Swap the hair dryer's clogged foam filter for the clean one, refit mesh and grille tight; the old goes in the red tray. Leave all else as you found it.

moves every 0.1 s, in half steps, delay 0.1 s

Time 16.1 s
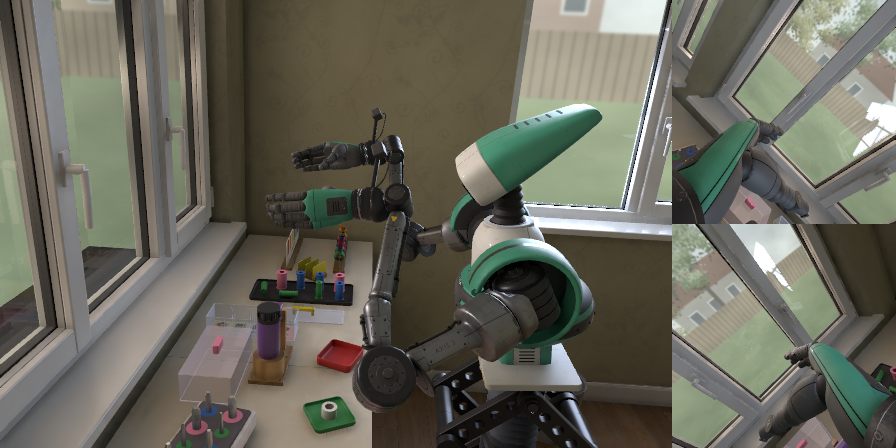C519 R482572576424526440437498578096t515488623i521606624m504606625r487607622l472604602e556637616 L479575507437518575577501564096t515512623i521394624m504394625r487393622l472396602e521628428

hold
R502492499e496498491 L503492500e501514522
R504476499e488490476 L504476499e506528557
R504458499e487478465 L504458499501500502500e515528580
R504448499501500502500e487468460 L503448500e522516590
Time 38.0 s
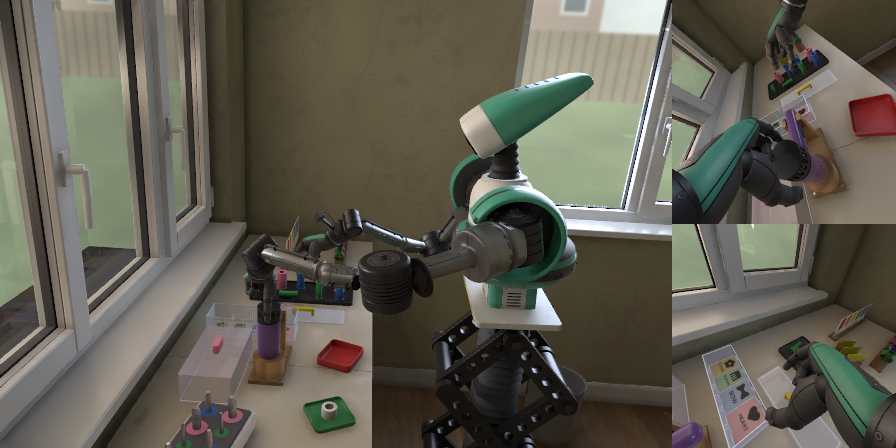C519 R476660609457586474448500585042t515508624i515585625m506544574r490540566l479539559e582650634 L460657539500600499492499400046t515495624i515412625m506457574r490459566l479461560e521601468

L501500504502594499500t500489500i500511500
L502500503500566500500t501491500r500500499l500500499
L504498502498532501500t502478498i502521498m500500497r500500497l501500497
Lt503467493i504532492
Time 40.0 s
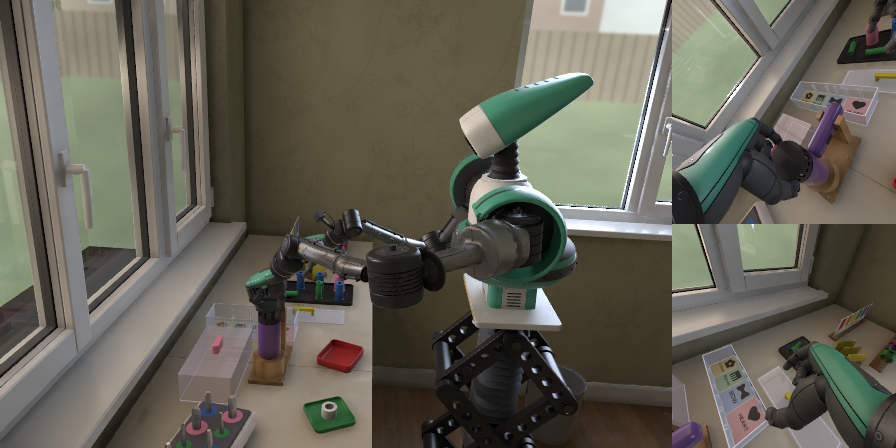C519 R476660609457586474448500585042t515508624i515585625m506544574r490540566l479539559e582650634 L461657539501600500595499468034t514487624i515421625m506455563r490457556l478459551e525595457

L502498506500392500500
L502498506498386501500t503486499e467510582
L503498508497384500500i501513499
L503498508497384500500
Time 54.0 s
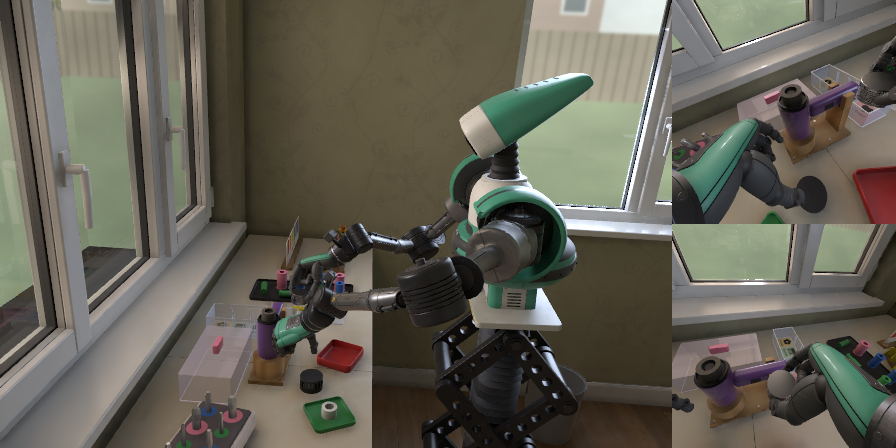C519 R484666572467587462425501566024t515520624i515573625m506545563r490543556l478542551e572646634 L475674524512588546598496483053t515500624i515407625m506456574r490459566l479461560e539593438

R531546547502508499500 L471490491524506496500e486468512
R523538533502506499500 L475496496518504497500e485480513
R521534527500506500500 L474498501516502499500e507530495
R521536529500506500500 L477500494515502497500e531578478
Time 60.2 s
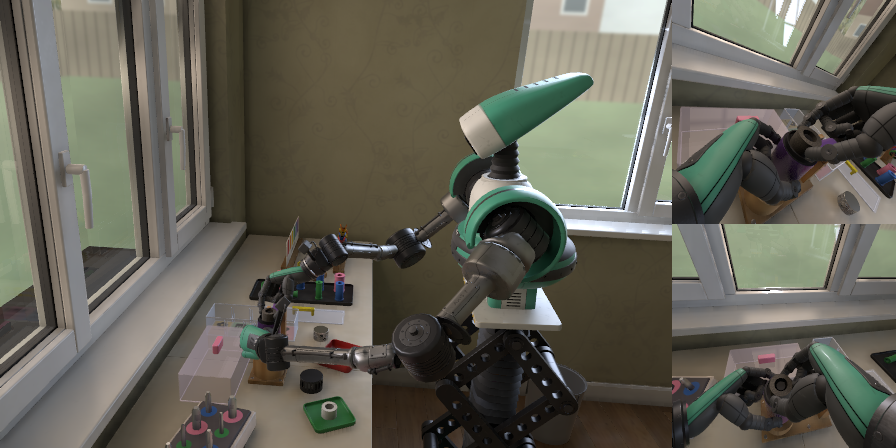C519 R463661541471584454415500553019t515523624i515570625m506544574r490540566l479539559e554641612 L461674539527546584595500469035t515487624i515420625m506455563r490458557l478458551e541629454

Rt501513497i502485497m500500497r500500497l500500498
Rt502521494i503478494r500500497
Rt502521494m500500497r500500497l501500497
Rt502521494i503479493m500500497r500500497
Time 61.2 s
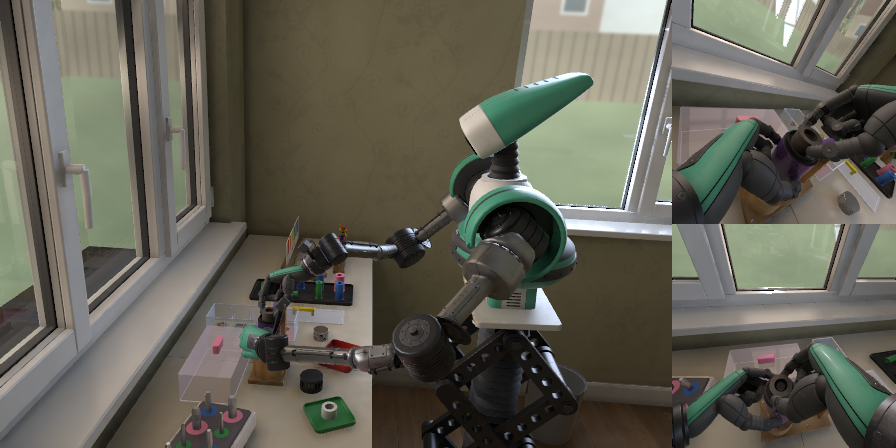C519 R462658541471584454415500553016t514525624i515568625m507544566r491540559l479540553e553640611 L461674539527546584595500469035t515488624i515420625m506455563r490458557l478458551e541629454

R523446508e494490516
R547460521502500499500m500501498r499501499l500501498 Lt500491499i501509499
R572492533 Lt500497500i500503500
R589520540503500498500 L502502503t500501500i500499500r500501501
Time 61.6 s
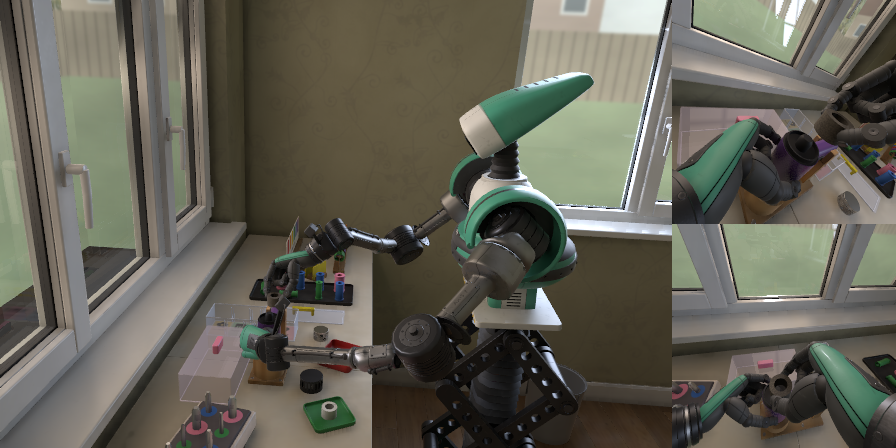C519 R469649544471584454415499553016t515525624i515567625m507544563r490541557l478541552e555641617 L461674539527546584595500469035t514487624i515420625m506455563r490457556l478458551e541628454

R595546541t502522494r500502499 Lt500502500
R591562539502500496500e570528561 Lt501502500i501499500
R585572538502498496500 L500500500t501503500i501499500
R582578537503498498500 L498500497t500506500i500495500m500500502r500500501l500501501
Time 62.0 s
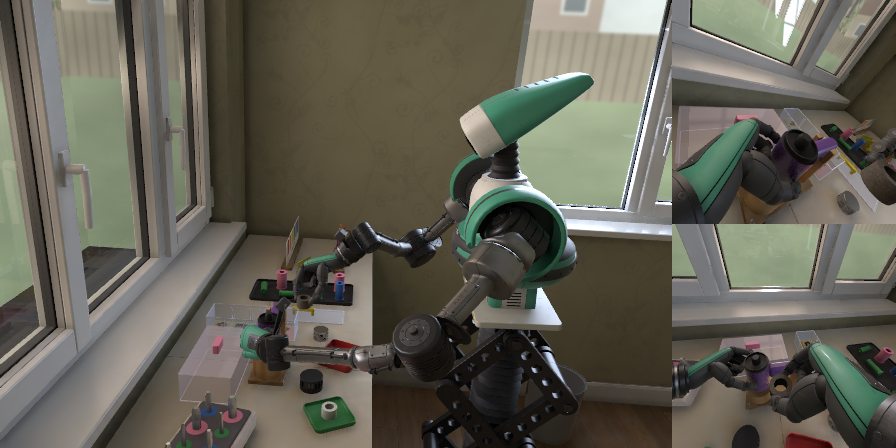C519 R488659552472585455415500553016t515525624i515567625m507545563r490543556l478542551e570647629 L461675539527546584595500469038t515489624i515417625m506455563r490458557l478458551e541629454

R581580536503500498500 L495496486t500511500i500488500m500501506r500501504
R578582531503500498500 L492494471m500500506l501502505
R563584527e562498540 L486494452i500494500m500500506l500501503
R548582520e548496530 L481494442m500500505r500501505l501501506
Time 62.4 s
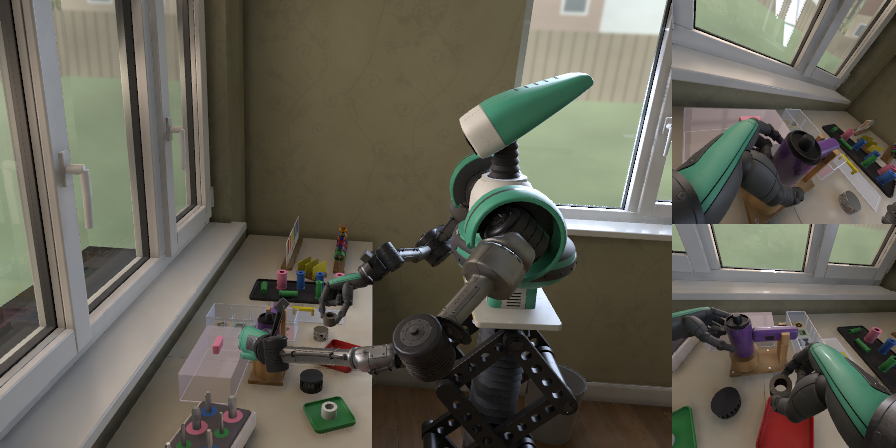C519 R506678559473586457415499552016t515525624i515568625m507545563r490543556l478542551e586649639 L459674534527546584595500469055t515500624i515406625m506456569r490459561l478460555e542628453

R525552512502500499500 L486494459m500501505e504504499
L494498485r500500504l501501504e511522509
R501502502 Lr500500502e515534518
Le518536522
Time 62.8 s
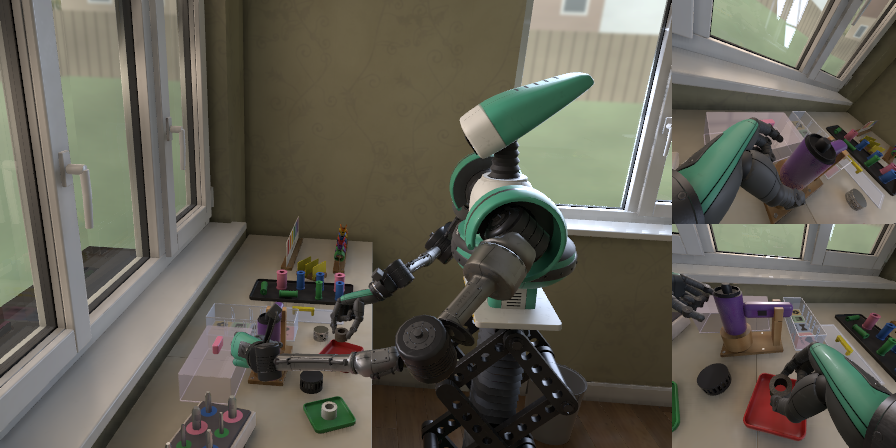C519 R509684561473586457415499552016t515525624i515568625m507545563r490543556l478542551e589648641 L457673528527546584595500469055t515501624i515406626m506457574r490460565l479461559e544632455

Le517534525
Le515536528
Le515536531
L501498502e515534536
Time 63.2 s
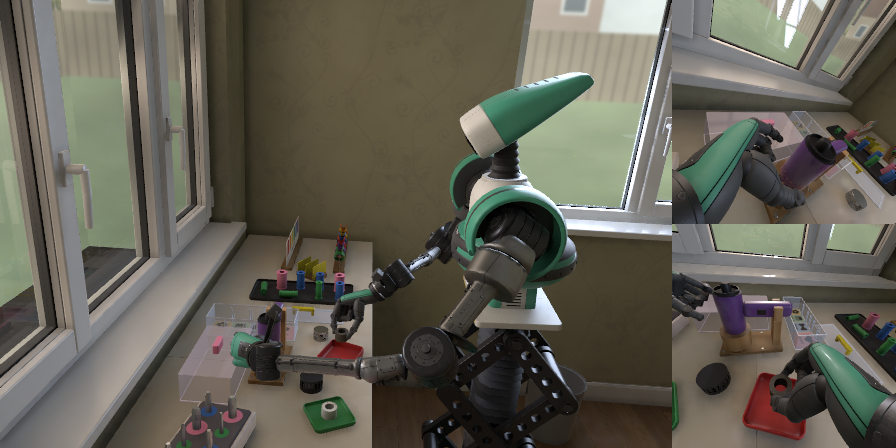C519 R509685561473586457415500552016t515525624i515568625m507545563r490543556l478542551e589648641 L457674528527547584595500469055t515501624i515406626m506457574r490460566l479461559e547639460

Le513532540
R500500500 L502498499t500498500i500502500e512528541
R500512500 L501498477499496498500t500492500i500507500e513518515
R503524500 L501492453496492498500t500488500i500511500
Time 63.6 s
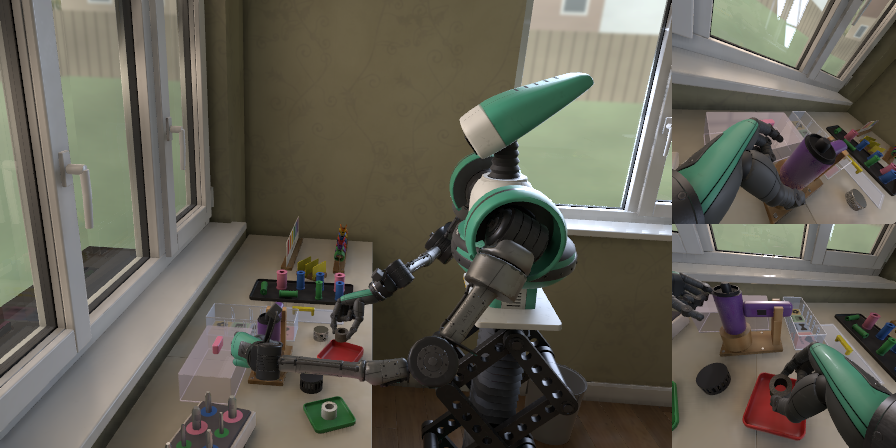C519 R509685561473586457415499552016t515525624i515568625m507545563r490543556l478542551e589648640 L457673528527547584595500470053t515500624i515407626m506457574r490460566l479461559e550645467

R503522500 L515490445490484497500t500496500i500501500
L535490456485476496500t500495500i500504500m500500499r500500499l500500499
L552488466484470494500t500499500i500501500m500500501r499500500l500500501
L559488473484468494500t500496500i500504500m500500501l500500501
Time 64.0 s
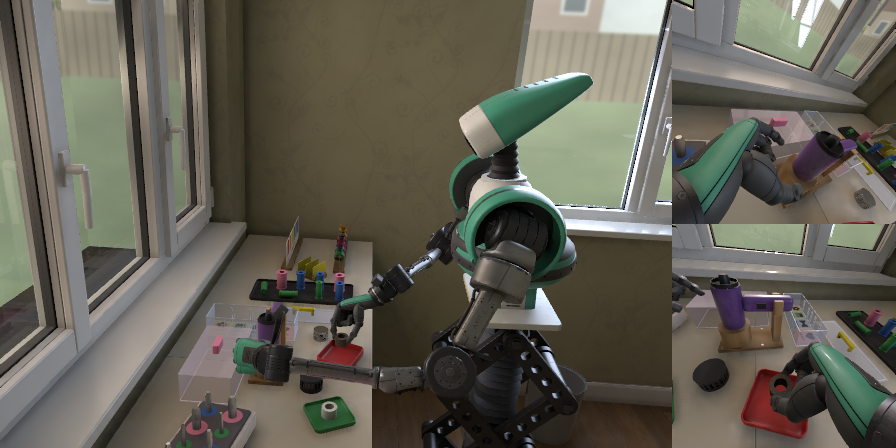C519 R509688561473586457415500552016t515525624i515568625m507545563r490543556l478542551e590649640 L463671517514554583599495487040t515491624i515415626m506457574r490460565l479461559e563645455

L560492475482466495500t500497500i500504500m500500501r500500501
L559494476482468495500t500497500m500500499l500500499
L557494477484468494500t499500500i500501500l500500499e572490467
L558496479484468494500t500499500i500502500e572502488
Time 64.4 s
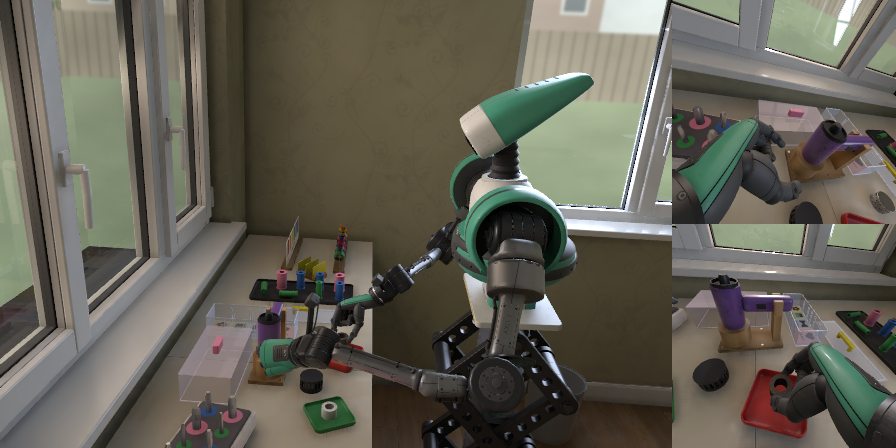C519 R510688561473586457415500552016t515525624i515568625m507545563r490543556l478542551e590649640 L473671512499564577599492509036t515488624i515418626m506457574r490460566l479461560e579642443

L558498479481466494500t500494500i500506500m500500499r500500499l500500499
L557498477481466494500t500499500i500502500m500500501r500499500l501500500
L556500475481466494500t500501500i500499500m500500501
L556502475483466493500l500500501
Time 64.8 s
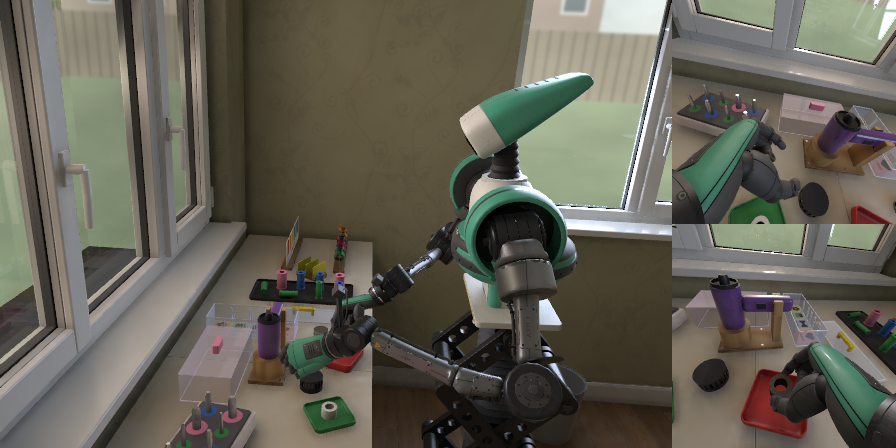C519 R510688561473586457415500552016t515525624i515568625m507545563r490543556l478542551e590649640 L485670507483573566594492534031t515485624i515421626m506457574r490460566l479461559e594644445

L554508476483466493500
L554516479481466494500
L551524482480466492500r500501500
L546532482480466492500
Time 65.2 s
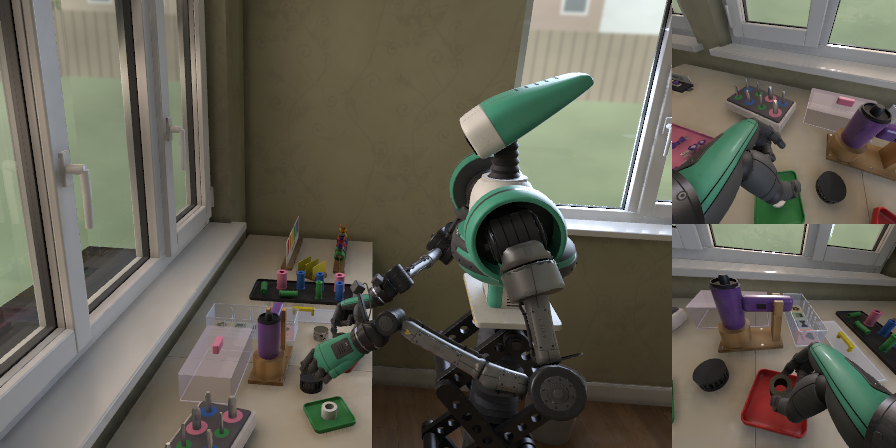C519 R509688561473586457415500552016t515525624i515568625m507545563r490543556l478542551e590649640 L496672501471582550582495557035t515488624i515419626m506457574r490459566l478461560e607648453

L541542486483468493500e537512542
L538548488484472494500e534508537
L526546492489480495500
L515538497493490497500
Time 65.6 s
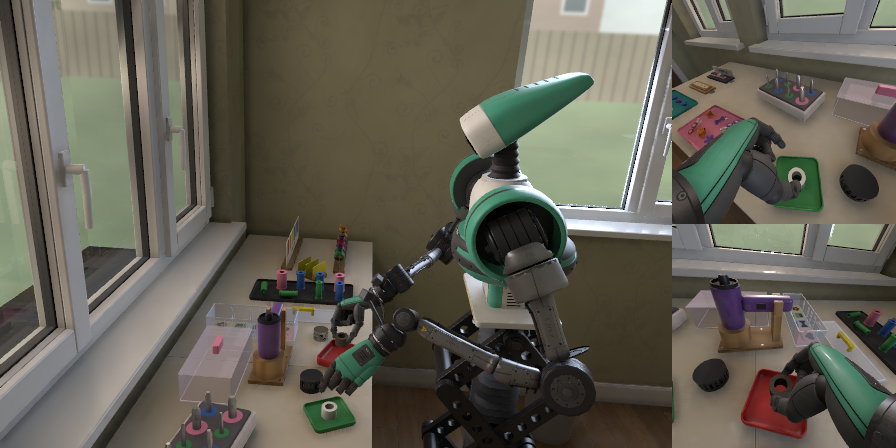C519 R509688561473586457415500552016t515525624i515568625m507545563r490543556l478542551e590649640 L504681497465588532567500574035t515488624i515419626m506457574r490460566l478461560e614650461

L506524498
hold
L500502500
hold
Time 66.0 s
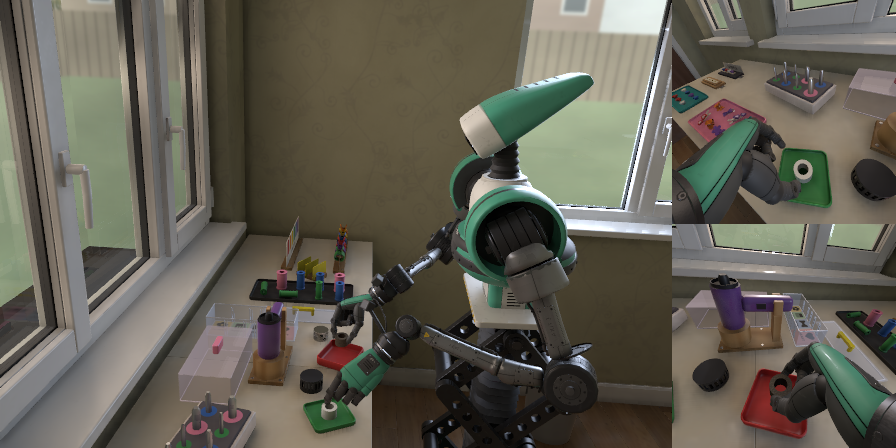C519 R509688561473586457415500552016t515525624i515568625m507545563r490543556l478542551e590649640 L505685496465589530565501576035t515488624i515419626m506457574r490460566l478461560e615650462

R500500500t502520494i503481494 Lt500498500i500502500
R500508500t501517495i502483495 L500506503t500497500i500503500
R500518500t501516496i502485496 L496516505499500498500t501493499i501507499m500500498r500499498l501500498
R500534500499500498500t501514496i502486496 L494528509t500497500i500502500m500499500r500499500l501500500
R499544498t501514497i502487497 L491536511500500497500t500496500i500504500m500500499
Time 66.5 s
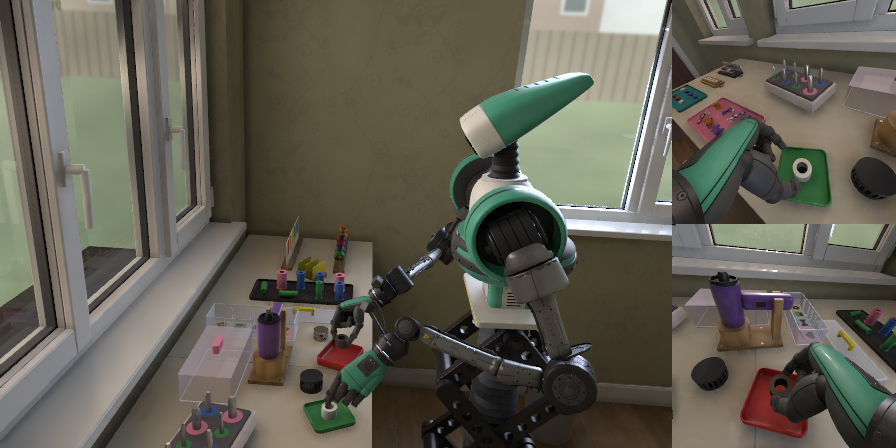C519 R509692561474586457415500552017t515525624i515568625m507545563r490543556l478542551e591649640 L505689497465589529565500576027t515483624i515424625m506456573r490460565l479461559e614651464

R500544500t501513497 L489538512t500501500i500498500m500500501r500500501l500500501
R500534500i502488497 L489536512t500499500i500502500e485510510
R500524500t501512497 L491530511t500494500i500507500e487508506
R500518500t501510498i502490498 L493522507t500489500i500512500
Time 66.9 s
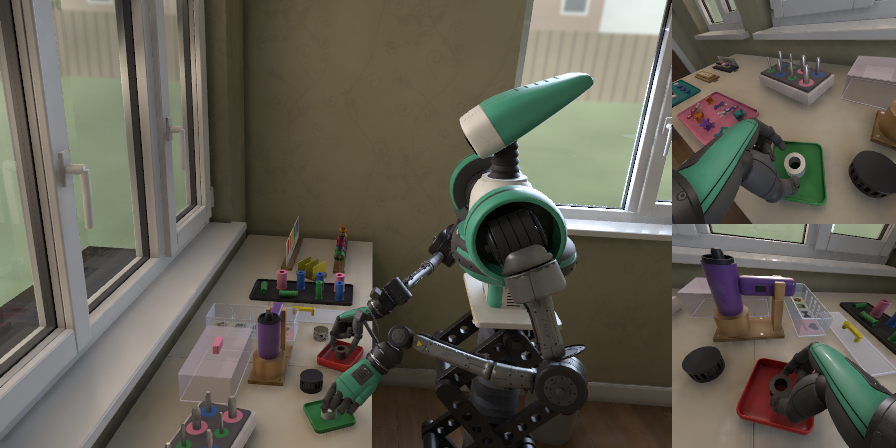C519 R509700561474586457415500552017t515525624i515568625m507545563r490543556l478542551e592650638 L502696500466589530565499576025t515481624i515426625m506457574r490460566l479461560e612653466

R500512500t500504499i500496499 L495510503t500489500
R501510502502500499500t499500500i499500500 L498504501t500497499i500503499
Rt499499500i499501500 Lt500494498i501507498m500500497r500500498l500500498
R500504500t499498500i500502500 Lt500491497i501511497r500500497l501500497
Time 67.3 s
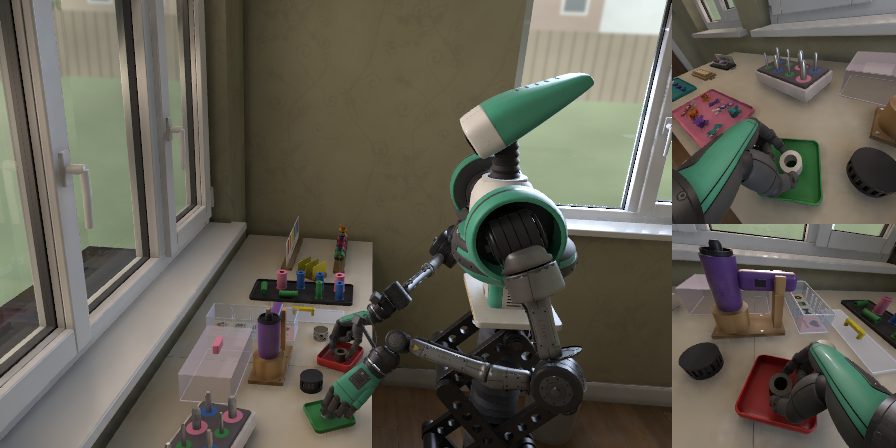C519 R509701561474587457415500552018t516524624i515569625m507545563r490543556l478542551e592651638 L502698500466589530565500576017t515476624i515431625m506456574r490460566l479461560e611653467

Rt499498500i500502500 Li501510498m500500497
Rt499495500i500506500m500500501r500500501l500500501 Lt500489498i501510498m500500497r500500497l501499497
Rt499494500i500505500m500499505r500497503l500499504 Lm500500497r500500497
Rt499494500m500498507r500498506l501497504 Lt501490498m500500497l500500498
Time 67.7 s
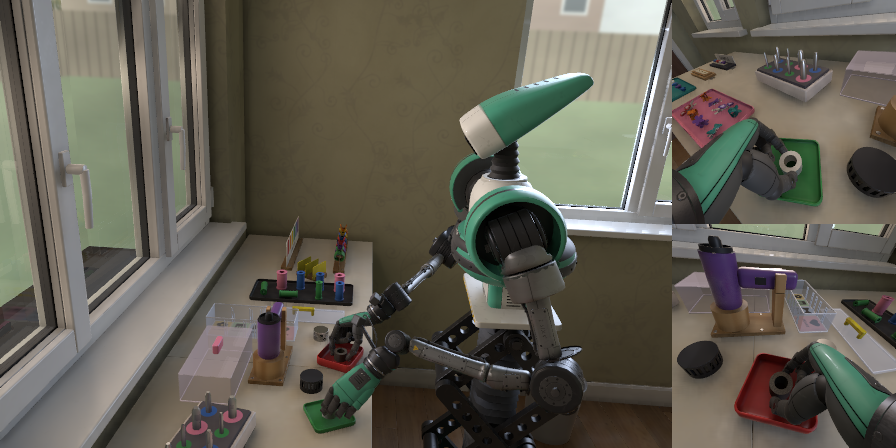C519 R509702561474587457415500552024t515521624i515573625m507545563r490543556l478542551e592651638 L502698500466589530565500576015t515475624i515433625m506456570r491460562l479461556e611653467

Rm500498508r500499504l500499504 Lm500500497r499500497l500500498
Rm500500506r500500503
Rm500501504r500500502l500500502 Lm500500497r500500497l500499498
Rr500500502
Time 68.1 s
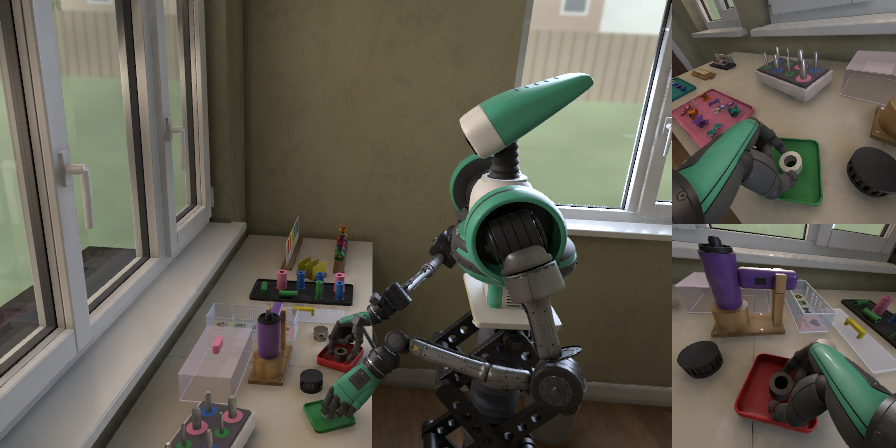C519 R509702561474587457415500552028t515517624i515575625m507543572r490541562l478540556e592651638 L502698500466589530565500576014t515474624i515434625m506456567r490460559l479460554e611653467

Rr500500502l501500502 Lt500490498i501510497m500500497r500499498l500499498
R499500498m500500501r500500502
Rt500500501r500500502l500500502
Rr500500502 Lt501490498m500499499r500499499l500499499
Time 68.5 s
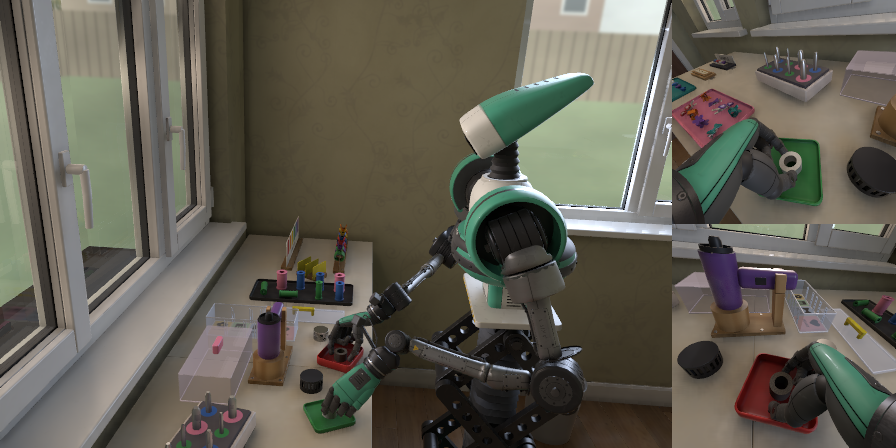C519 R509702561474587457415500552028t515516625i515576625m507544574r490541565l478540559e592651638 L502698500466589530565500576013t515474624i515435625m506456563r490459557l478459551e611653467

R500502500t500501500
Rr500499501
R500496500t500496499i500505500l501500501 L500494500r499499499
R500482500t500489500i500510500e493494507 L500480500
R500460503t500491500 L497460502
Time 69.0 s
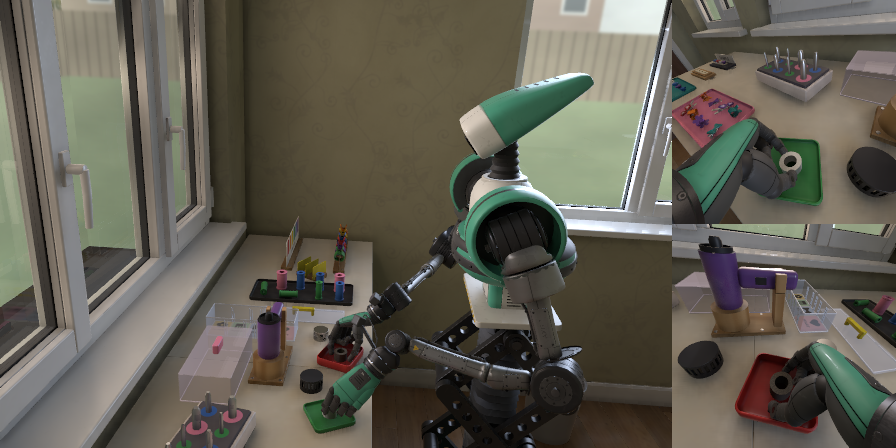C519 R509701561474587457415500552031t515515624i515578625m507544574r490540566l479539559e592650638 L502697500466589530565499576014t515474624i515435625m506455563r490458556l478458551e611653466

R499436508500502500500t500495500 L490434507500502500500
R495418521500508500500 L480416517500506500500
R490410539500514500500e491484521 L468406527500508500500e442516504
R485416555500516500500e491478529 L456406538500510500500
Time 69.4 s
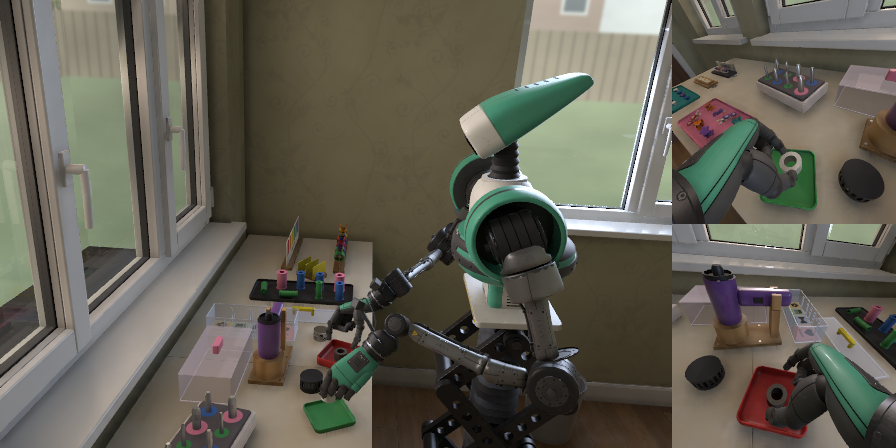C519 R508684565472587459418500557042t515508624i515585625m507544574r490540566l479539560e590648642 L498680504467589531568500574013t515474624i515435625m506455563r490458556l478458551e605655467

R481432570500518500500e497474534 L445410546500514500500
R479462578500520500500e505474535 L437418554500514500500
R479502585500520500500 L434424556500514500500
R478536584500518500500 L430430561500514500500
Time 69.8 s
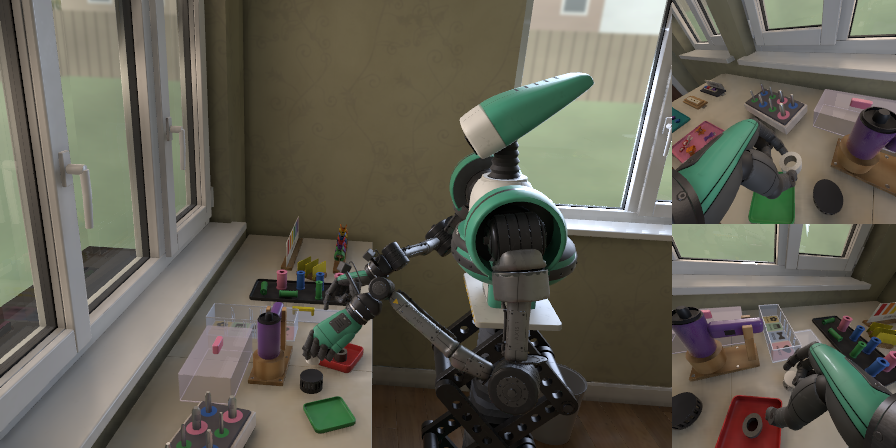C519 R504675579467587463425500566042t515508624i515585625m507544574r490540566l479539560e592642649 L488664513470589533574500568013t515474624i515435625m506455563r490458556l478458551e583659474

R479560571500516500500 L428436565500514500500
R483562549500514500500 L428444565501512502500e394480538
R488550525 L429454562501512502500e400468521
R493530507 L439464553501510502500e417466514
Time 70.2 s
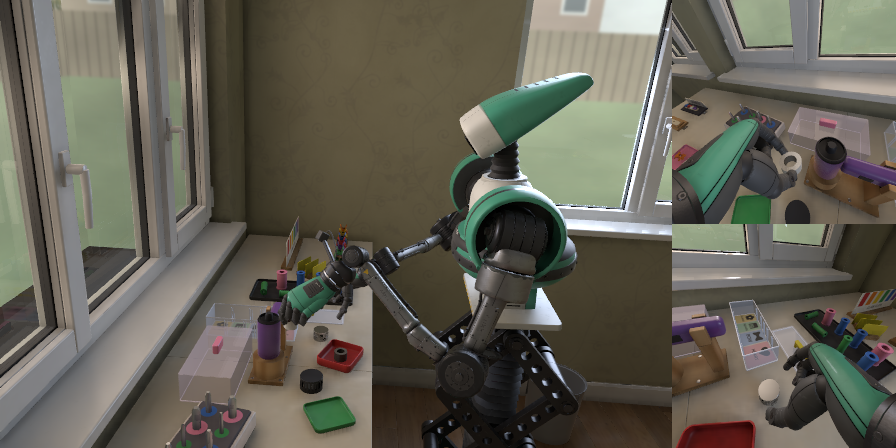C519 R500687593464587466433501574042t515508624i515585625m507544574r490540566l479539560e595642651 L473652527473589536580500561013t515474624i515435625m506455563r490458556l478458551e561655482

R497514500 L456478538501506502500e441470503
L476490522500504500500e464480494
L490496507e485490493
hold
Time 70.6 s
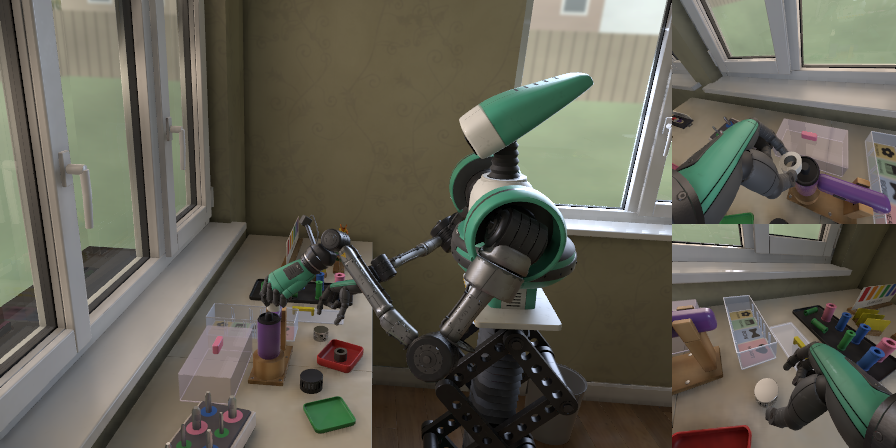C519 R500690593463587466433500574042t515508624i515585625m507544574r490540566l479539560e595642650 L465648534475590537582500557013t515474624i515435625m506455563r490458556l478458551e552650482

L500500500501500502500
hold
hold
R498506497t500504500i500496500 L495504506
